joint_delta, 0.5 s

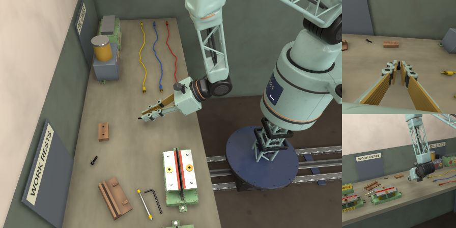R joints -18 57 141 19 -73 9, 750 120 56, 82 -7 -56, -10 -99 -3, 12. Torso joints 220. Base. Camera 718 784 849, -7 -64 -77, -100 10 0

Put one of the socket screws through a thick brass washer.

R416373436645837636495 B500500500
